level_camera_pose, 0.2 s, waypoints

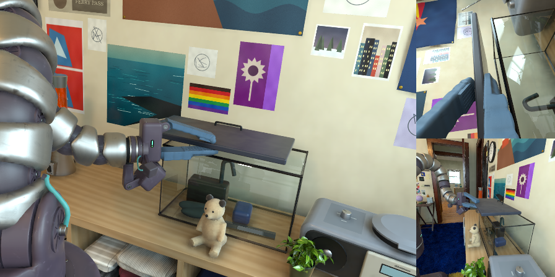R 39 289 802, 94 1 34, 0 100 -2, 15. Camera 557, 3 31 95, 99 -10 0
R510572450594501534500600498015

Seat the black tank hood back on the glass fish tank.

R518573449594500534500600499000
